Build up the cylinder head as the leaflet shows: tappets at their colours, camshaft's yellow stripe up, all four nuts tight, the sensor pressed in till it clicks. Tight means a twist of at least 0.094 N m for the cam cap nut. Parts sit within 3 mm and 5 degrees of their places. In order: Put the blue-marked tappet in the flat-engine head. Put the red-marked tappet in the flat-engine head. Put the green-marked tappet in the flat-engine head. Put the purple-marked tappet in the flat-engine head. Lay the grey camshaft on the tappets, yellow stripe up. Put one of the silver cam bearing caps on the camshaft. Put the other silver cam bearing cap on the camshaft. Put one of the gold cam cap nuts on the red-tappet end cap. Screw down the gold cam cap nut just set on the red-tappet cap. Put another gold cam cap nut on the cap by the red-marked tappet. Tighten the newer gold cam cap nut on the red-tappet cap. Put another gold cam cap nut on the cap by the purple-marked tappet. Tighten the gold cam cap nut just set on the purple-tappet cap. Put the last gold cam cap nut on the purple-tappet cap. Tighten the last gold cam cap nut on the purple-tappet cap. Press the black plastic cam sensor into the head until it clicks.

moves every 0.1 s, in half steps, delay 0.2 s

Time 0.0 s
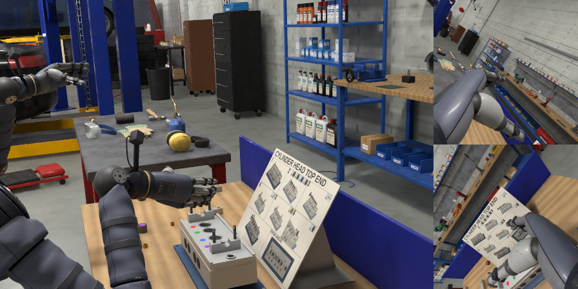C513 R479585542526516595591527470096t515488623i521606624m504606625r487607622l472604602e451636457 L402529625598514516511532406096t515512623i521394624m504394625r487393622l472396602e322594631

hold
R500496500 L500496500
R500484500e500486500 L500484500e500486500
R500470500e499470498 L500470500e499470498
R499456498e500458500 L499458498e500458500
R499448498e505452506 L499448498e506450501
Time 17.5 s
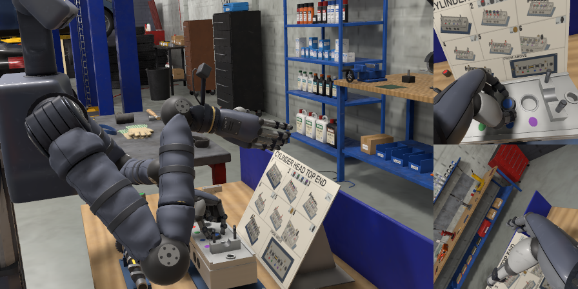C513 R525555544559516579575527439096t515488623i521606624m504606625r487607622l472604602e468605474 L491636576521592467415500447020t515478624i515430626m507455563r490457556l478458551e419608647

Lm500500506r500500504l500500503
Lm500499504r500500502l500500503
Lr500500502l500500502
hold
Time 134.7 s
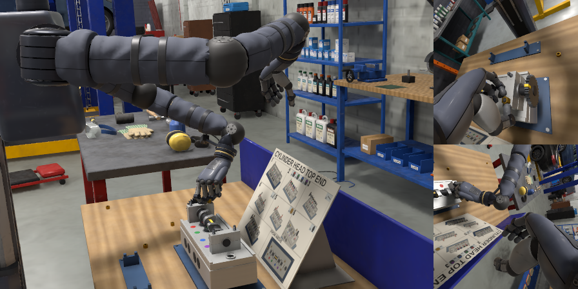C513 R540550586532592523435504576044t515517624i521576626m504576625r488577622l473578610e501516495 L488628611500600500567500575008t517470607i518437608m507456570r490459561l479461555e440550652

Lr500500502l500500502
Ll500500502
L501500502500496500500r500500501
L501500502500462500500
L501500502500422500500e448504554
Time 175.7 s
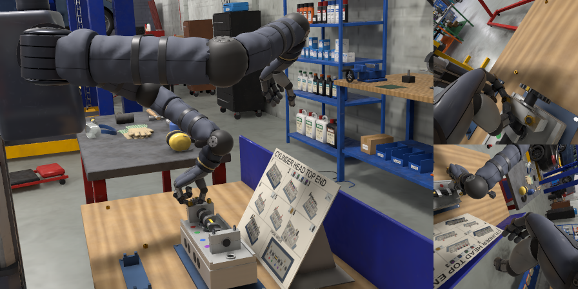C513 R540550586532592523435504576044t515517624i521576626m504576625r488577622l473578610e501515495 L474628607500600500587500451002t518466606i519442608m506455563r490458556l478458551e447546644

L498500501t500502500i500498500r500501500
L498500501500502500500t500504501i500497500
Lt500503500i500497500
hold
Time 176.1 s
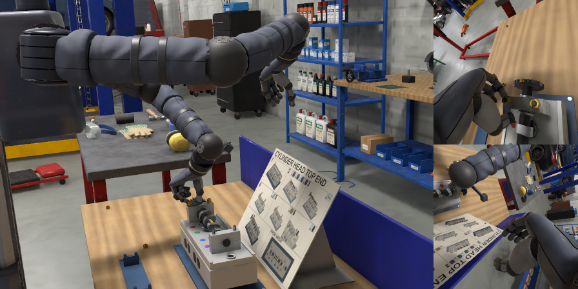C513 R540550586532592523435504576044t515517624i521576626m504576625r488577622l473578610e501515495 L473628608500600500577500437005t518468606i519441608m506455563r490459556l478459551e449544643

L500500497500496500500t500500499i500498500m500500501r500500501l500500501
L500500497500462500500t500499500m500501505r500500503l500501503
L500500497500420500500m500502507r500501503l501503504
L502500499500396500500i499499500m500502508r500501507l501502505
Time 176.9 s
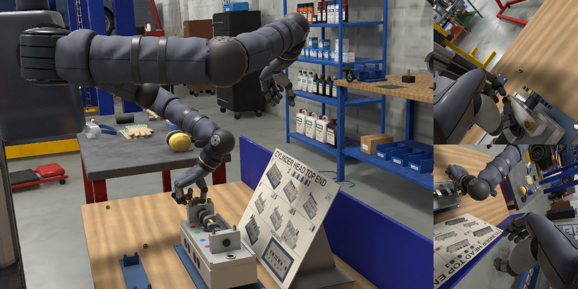C513 R540550587532592523435504576044t515517624i521576626m504576625r488577622l473578610e501515495 L474628607500600501598500521008t518469607i518436608m506457573r490460564l478461556e441550650

L503500500499390498500m500500501l501500502e431512562
L501500502499390498500l501500502
L501500502499390498500r500500501
L501500502499390498500l500500501e416500558
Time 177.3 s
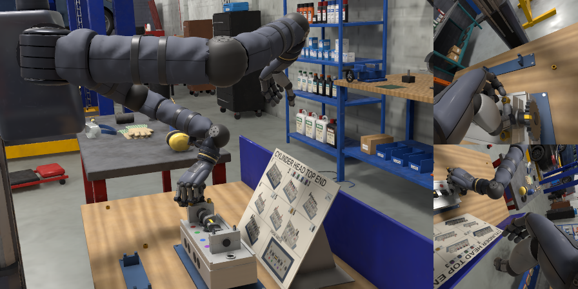C513 R540550586532592523435504576044t515517624i521576626m504576625r488577622l473578610e501515494 L475628607500600501560499580008t518469607i518436608m506457574r490460565l479461558e427552662

L501498502499390498500
L498498501499396498500
L497498500499406498500e426510522
L499498498500414497500e421534503
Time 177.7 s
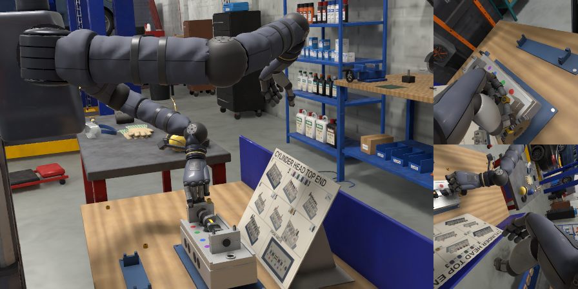C513 R540550587532592523435504576044t515517624i521576626m504576625r488577622l473578610e501516495 L475628608499600501483499599007t518469607i518436608m506457574r490460566l479461560e411552672

L499500498500418497500
L497500500500418497500e433548479
L499498498502414499500
L499500498502410499500
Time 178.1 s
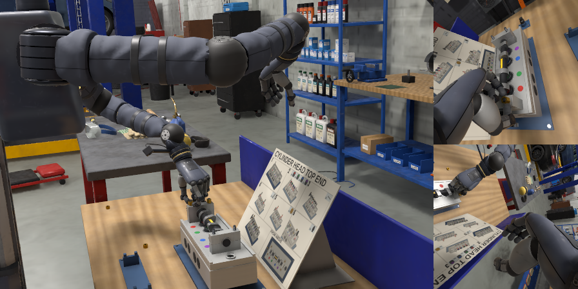C513 R540550586532592523435504576044t515517624i521576626m504576625r488577622l473578610e501515495 L475628608499600500427499569007t518469607i518436608m506457574r490460566l479461560e396560671

L500498500503400498500
L499498498503394498500
L499496498503390498500
L497498500504396499500t500496500i501505500
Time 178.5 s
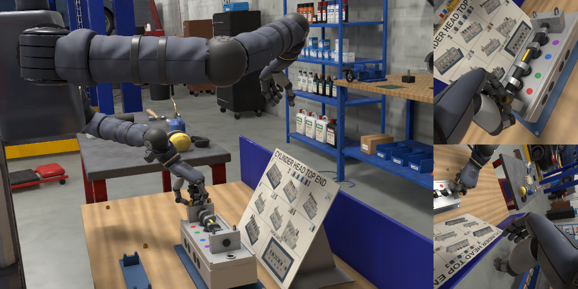C513 R540550587532592523435504576044t515517624i521576626m504576625r488577622l473578610e501515495 L474628609499600499400499506007t518469607i518436608m506457574r490460566l479461560e385576656

L499498498504438499500t500495500i501506500
L500498497504484499500
L500498500502508499500t499500500i501506500e504494512
L501498502500518500500t500501498i500503498
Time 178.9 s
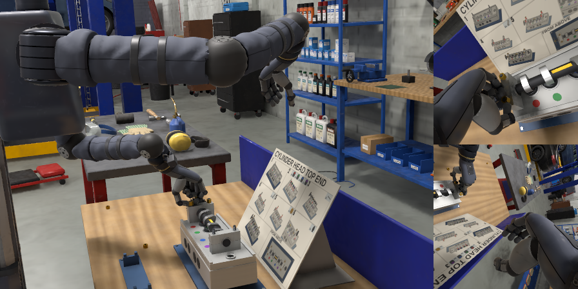C513 R540550586532592523435504576044t515517624i521576626m504576625r488577622l473578610e501515495 L474628608500600499413499451002t518466607i518441609m506457574r490460566l479461560e383585640

L503500500500552500500t501497497i501506496m500500498r500500498l500499498
L502500499500588500500t501492495i501508494m500500497r500500497l501500497
L500498497500606500500t501491496m500500497l501500497
L502498496500608500500t500491496i502509496m500500497r500500497l501499497e540416603
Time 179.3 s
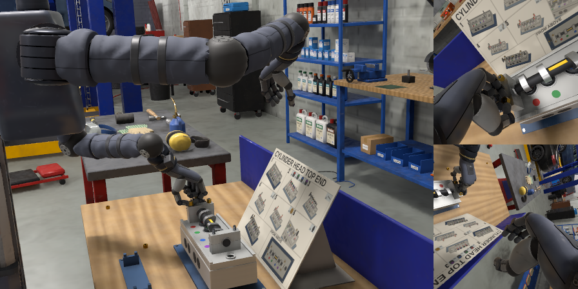C513 R540550587532592523435504576044t515517624i521576626m504576625r488577622l473578610e501515495 L474628609499600500403499476002t518467606i518443608m506457573r490460565l479461559e384578652

L502498496497602500500m500500497r500500497l501500497
L499498496497594500500m500500497l500500498
L499498496497588500500i501509495m500500497r500500497l500500498
L500498497498584501500
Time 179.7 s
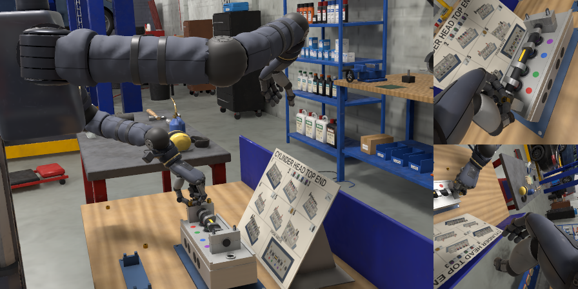C513 R540550587532592523435504576044t515517624i521576626m504576625r488577622l473578610e501515494 L475628608499600500413499549001t518466606i519442608m506457569r490460561l479460555e394562670

L500498497500584500500m500500497r500500497l500499498
L500498497499588498500
L498498497497594500500m500500497r500499498l500499498
L498498497498600501500
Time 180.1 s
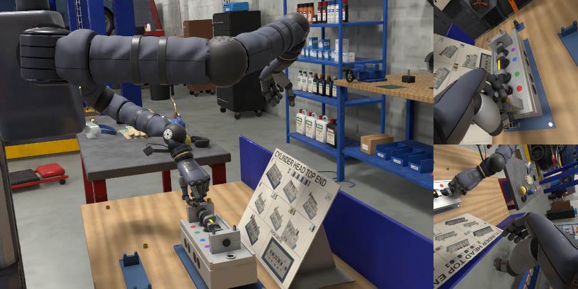C513 R540550586532592523435504576044t515517624i521576626m504576625r488577622l473578610e501515494 L475628608500600501459499591001t518466606i518442608m506456566r491460559l479460553e408554672

L498498497500606500500
L498498497500608500500i502510494m500499499r499499499l500499499e586494450
L498498497500608500500
L496498498500608500500
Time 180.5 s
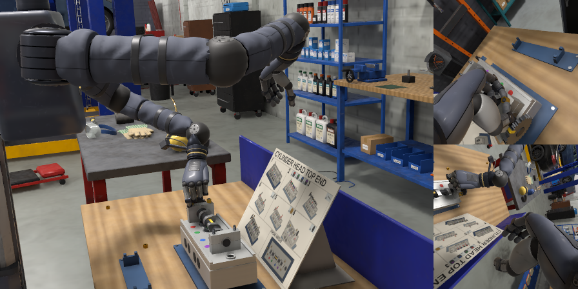C513 R540550587532592523435504576044t515517624i521576626m504576625r488577622l473578610e501515495 L475628607500600500531500595001t518466606i518442608m507456564r491459557l479459551e424554664

L496498498500608500500t501491496r500498499
L496500498503608500500e568476444
L494500499502608499500
L496498501502608499500e547476456
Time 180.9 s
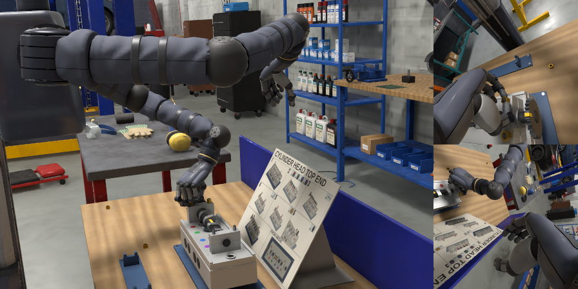C513 R540550587532592523435504576044t515517624i521576626m504576625r488577622l473578610e501515495 L474628607500600500594500535002t518466606i518443608m506456563r490457556l478458551e439551652

L496498501500606500500
L497500502500606500500
L497500502500592500500t500494497i501506497
L498498501503556500500t500499500i500501500e515484490
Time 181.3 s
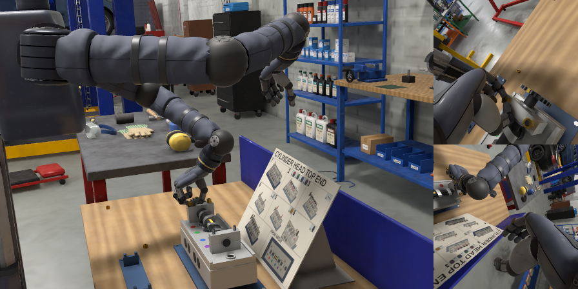C513 R540550586532592523435504576044t515517624i521576626m504576625r488577622l473578610e501515495 L474628607500600499594499467002t518466607i518443608m506456563r490457556l478458551e447547644

L498498501500524500500t500501500i500499500
Lt500503500i500497500
L498500501500500500500t500504501i500496499
Lt500503500
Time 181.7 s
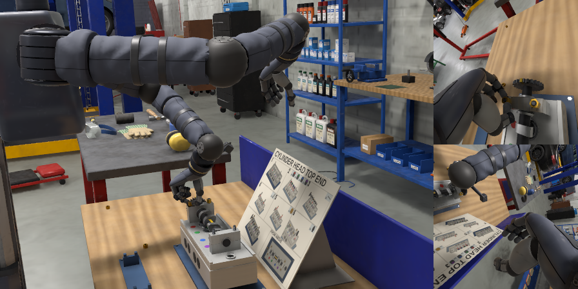C513 R540550586532592523435504576044t515517624i521576626m504576625r488577622l473578610e501516495 L473628608500600500576500435004t518468607i518442609m506456563r490457556l478458551e449544644

L499500498
L500500497500484500500t500499499i500498500m500501505r500502504l500502504
L502500496500442500500m500500506r500501504l500501503
L502500499500406500500m500499507r500502507l501502506
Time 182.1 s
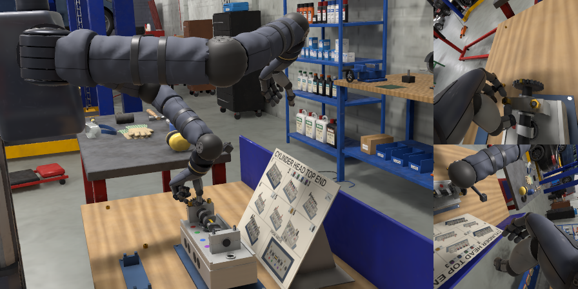C513 R540550586532592523435504576044t515517624i521576626m504576625r488577622l473578610e501515495 L473628607500600500579500438009t518471607i518438608m506456564r490457556l478459551e448545643

L503500500500392500500m500500506r500501504l500501503e473518527
L501500502500390500500m500501505r500500504l500500502
L502500499499390498500r500500502l500500502
L502500499499390498500m500500502r500500502e446514555
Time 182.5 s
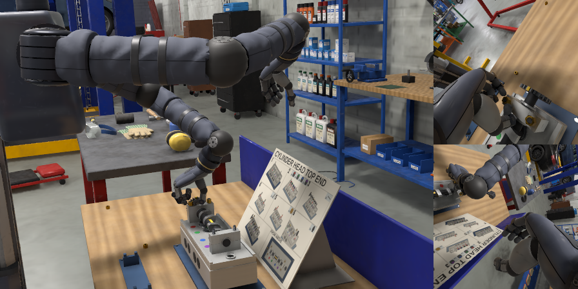C513 R540550586532592523435504576044t515517624i521576626m504576625r488577622l473578610e501515495 L474628607500600500600500498008t518470607i518437608m506456572r490459563l478461556e443549648

L503500500500390500500t499499500r500500502
L502500503500390500500r500500502l500500502
L501500502499390498500r500501501e421508565
L501500502499390498500l501500501
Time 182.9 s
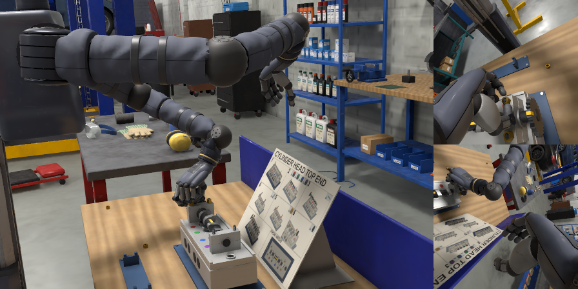C513 R540550586532592523435504576044t515517624i521576626m504576625r488577622l473578610e501515494 L474628607499600501570500571008t518469607i518437608m506456574r490459565l478461558e430552660

L501498502499390498500
L500498503500394497500
L498500501500402497500
L499498498498408497500e430508522
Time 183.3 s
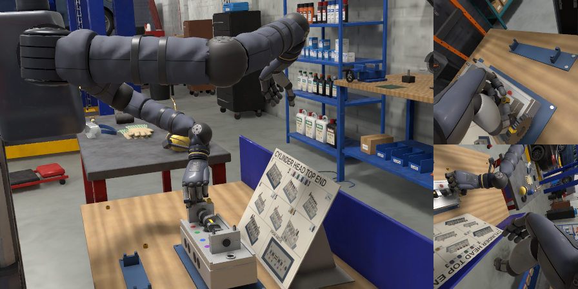C513 R540550587532592523435504576044t515517624i521576626m504576625r488577622l473578610e501516495 L475628608499600501496499600007t517469607i518437608m506456574r490460566l479461559e413553671

L499498498498414497500e426532502
L499498498500416497500e424552484
L499500498502416499500e419570462
L499498498502412499500
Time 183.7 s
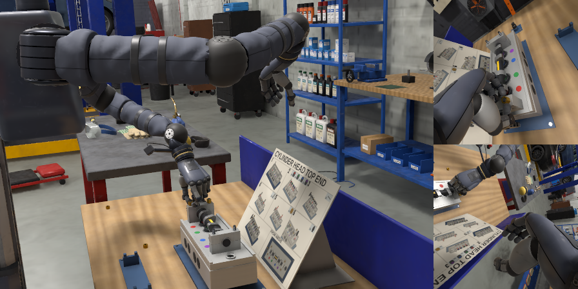C513 R540550587532592523435504576044t515517624i521576626m504576625r488577622l473578610e501515495 L475628608499600500435499576007t517469607i518437608m506456574r490460566l479461559e398558672

L498500501503404498500
L498498501503396498500
L498498501503390498500
L500498500503390498500i500501500
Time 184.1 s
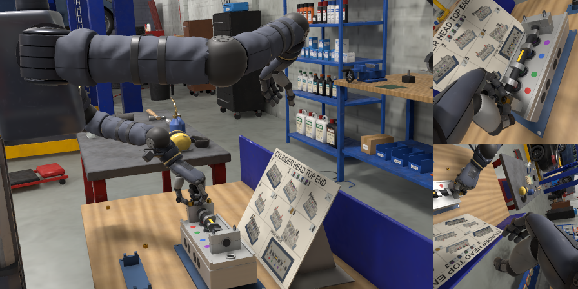C513 R540550587532592523435504576044t515517624i521576626m504576625r488577622l473578610e501515495 L474628609499600499402499519007t517469607i518437608m506456574r490460566l479461559e385574658

L499498498503420498500t500496500i500505500
L499498498503468500500
L500498500503500500500t500496500i500505500
L501498502502512499500t500501499i500501499
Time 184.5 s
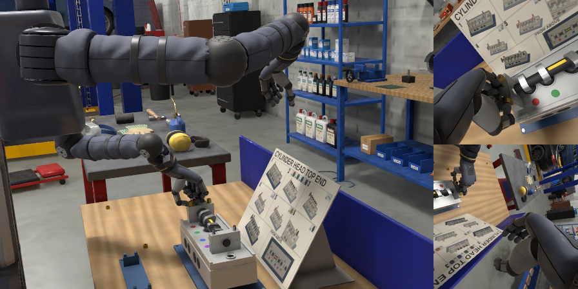C513 R540550586532592523435504576044t515517624i521576626m504576625r488577622l473578610e501515495 L474628609500600499411500455004t517467607i518439608m507456574r490460566l479461559e382585639

L501500502500538500500t501498498i501504498m500500499r500500499l500500499
L502500499500576500500t501494496i501506496m500500497r500500497l500500497
L503498498500600500500t501491495i502508495e523430614
L502498496500608500500t501492496m500500497r500500497
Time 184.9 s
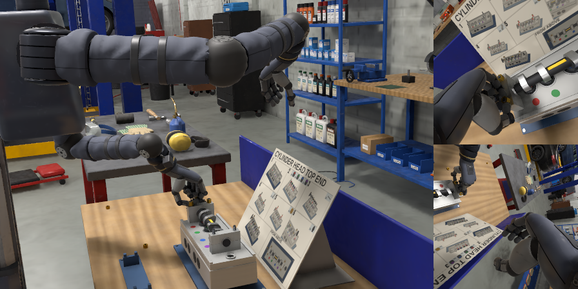C513 R540550586532592523435504576044t515517624i521576626m504576625r488577622l473578610e501515495 L474628609500600500401500483002t518466606i518442608m507456573r490460565l479460558e382581649

L502498496498606501500t501491496i502509496m500500497r500500497l501499498
L500498497497598500500m500500497l501499498
L500498497497590500500m500500497r500500497l500499498
L500498497497586500500m500500497r500500497l500500498
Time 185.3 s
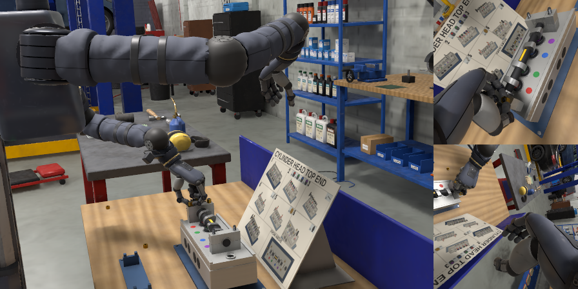C513 R540550587532592523435504576044t515517624i521576626m504576625r488577622l473578610e501515494 L475628608499600501412499548001t518466606i519442608m507456570r490460561l479460556e393564668

L500498497498586501500
L499500496500588500500m500500497r500499498l500500498e561488490
L499500496500594500500
L498500497498600501500
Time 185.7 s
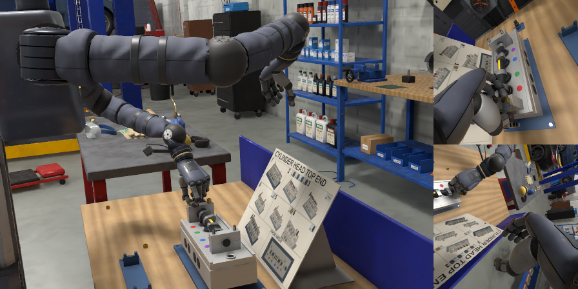C513 R540550586532592523435504576044t515517624i521576626m504576625r488577622l473578610e501515494 L475628608500600501458499591001t518466606i519442608m507456566r491460559l479460553e406556671

L498500497498606501500m500499498r499499499l500499499
L496500495500608500500
L496498495500608500500
L496498498500608500500r500499499
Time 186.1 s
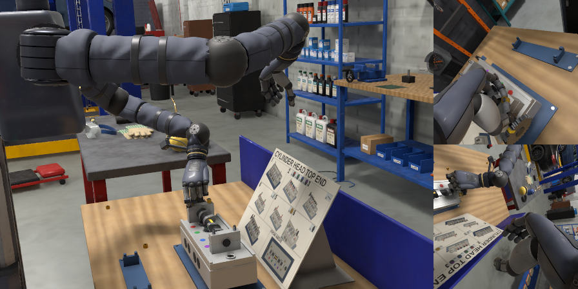C513 R540550586532592523435504576044t515517624i521576626m504576625r488577622l473578610e501515494 L475628607500600500541500591002t517466606i519442608m507455563r490459557l478459552e422556663

L496500498500610500500e574482445
L494500499502610499500
L494500499502608499500
L496500501503608500500
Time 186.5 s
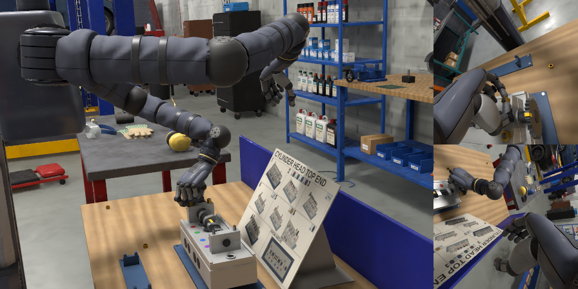C513 R540551586532592523435504576044t515517624i521576626m504576625r488577622l473578610e501516495 L474628607500600499590500543002t517466606i519443608m507455563r490458556l478458551e437553651

L496500501502602499500t501493496i500506496r500499500e535480467
L496498501500568500500t500498499i500502499
L498498501500532500500t500501500i500499500r500501500
Lt499502500i500498500r500501500
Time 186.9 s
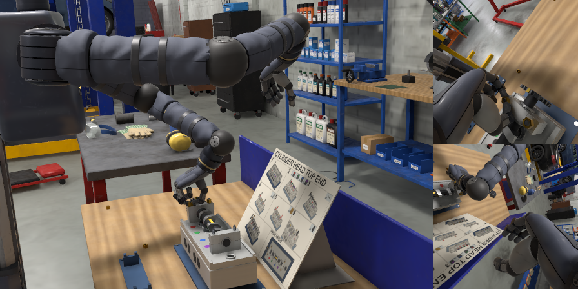C513 R540550586532592523435504576044t515517624i521576626m504576625r488577622l473578610e501515495 L474628607500600500596500470002t518466606i519443608m507455563r490458556l478458551e445550645

L498500501502502499500t499504500i500497500
Li500497500
L499500498
L500500497500494500500i500497500m500501502r500500502l500501501
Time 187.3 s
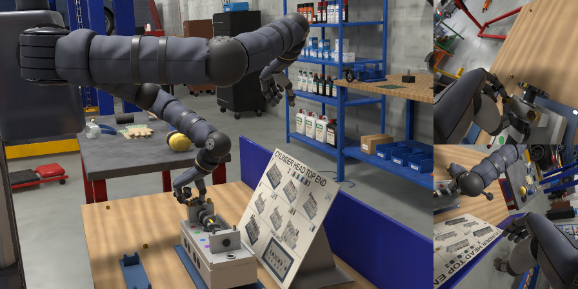C513 R540550587532592523435504576044t515517624i521576626m504576625r488577622l473578610e501515495 L473628608500600500593500463007t517470607i519440608m507455563r490458556l478458551e445550644

L500500497500458500500t500499500m500501506r500500504
L502500499499420498500i499499500m500502507r500501503l501502505
L501500502499402498500m500501507r500501506l500500504
L503500500500398500500m500500505l500501503e458514541
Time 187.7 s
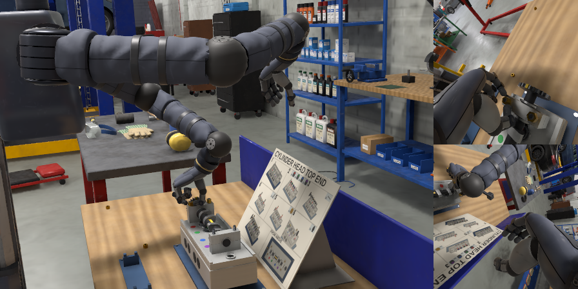C513 R540550586532592523435504576044t515517624i521576626m504576625r488577622l473578610e501515495 L474628607500600501599500483008t517470607i519437608m507456567r490459559l478459552e442552646

L503500500500398500500m500499504r500500504l500500502
L503500500500400500500r500500502
L501500502499400498500r500500502l501500502e434512555
L501500502499398498500
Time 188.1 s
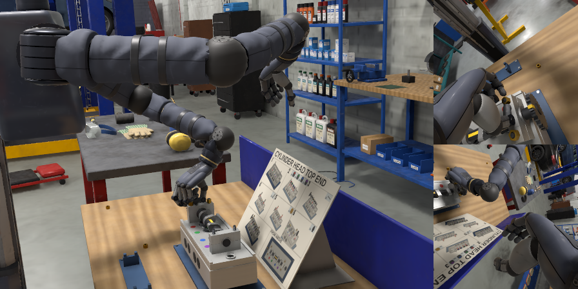C513 R540550587532592523435504576044t515517624i521576626m504576625r488577622l473578610e501515495 L474628607500600501584500554008t517470607i518437608m507457573r490459564l478460557e432555655

L502500503499398498500l500500502
L502500503499398498500e418504551
L500500503499398498500
L500500503499406498500t501496500i500505500
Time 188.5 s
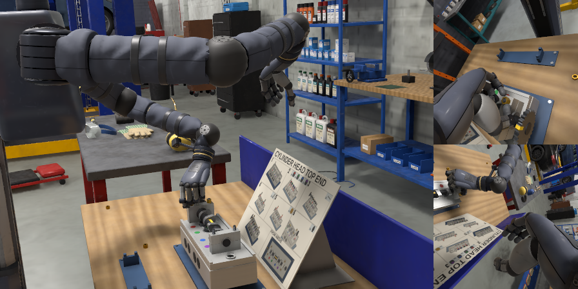C513 R540550587532592523435504576044t515517624i521576626m504576625r488577622l473578610e501515495 L475628607499600501524499597008t517470607i518437608m507456574r490460566l479460559e417557666

L498500501499444498500t501495500l501501500
Li501505500
L500500497500504497500t500500499i500501499
L500500497500508500500t501495496i502508495m500500499r500500499l500500499
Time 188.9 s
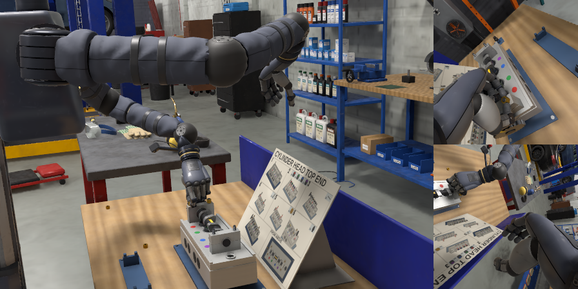C513 R540550587532592523435504576044t515517624i521576626m504576625r488577622l473578610e501516495 L475628608499600500472500596003t517466607i518441609m507456574r490460566l479461559e407557671

L500500497500510500500t502486492i503515491m500500497r500500497l500500498
L499498498500516500500t502480488i504519487l501500497
L499498498500548500500i504518488m500500497r500500497
L499500498500584500500t502479487i504520487m500500497r500500497l501499497
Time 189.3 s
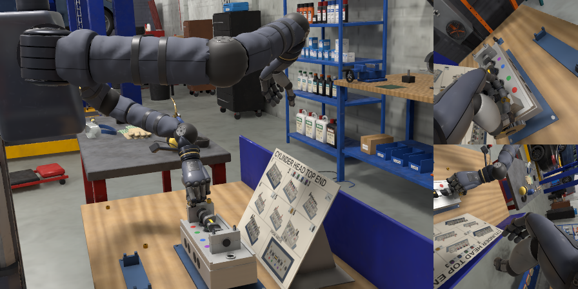C513 R540550587532592523435504576044t515517624i521576626m504576625r488577622l473578610e501516495 L475628608500600500478500598002t518466606i518442608m507456572r490460564l479461558e408557670

L498500497500604500500m500500497
L498500497500606500500m500500497r500500497l500500498e584490452
L498500497500596500500i504520486m500500497r500500497l500500498
L496500498500584500500
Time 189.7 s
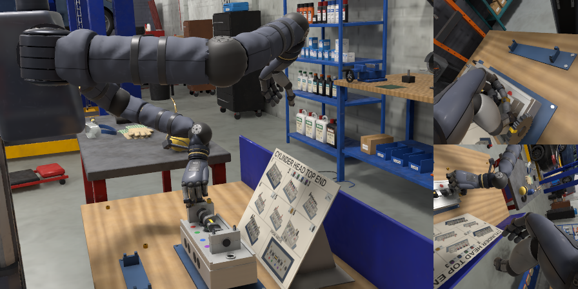C513 R540550586532592523435504576044t515517624i521576626m504576625r488577622l473578610e501515494 L475628607500600500538500593001t518466607i519443608m507456568r490460561l479460555e424556662

L497500500500568500500t502479486m500500497r500499497l500499498
L497500500503558500500
L497500500503552500500
L497500500502550499500m500499498r499499499l500499499
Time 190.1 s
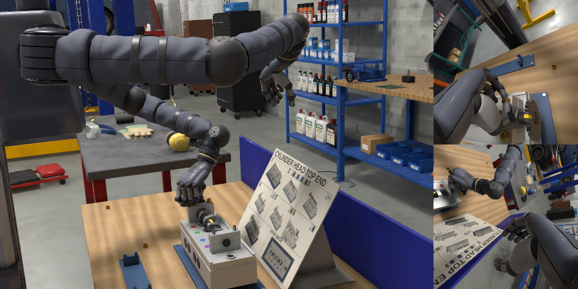C513 R540550586532592523435504576044t515517624i521576626m504576625r488577622l473578610e501515495 L474628607500600500585500552001t518466607i519443609m507456565r491459557l479460552e434555654

L497500500500550500500e527488479
L497500500500550500500
L497500500500550500500r500498499l500499499
L497500500500550500500
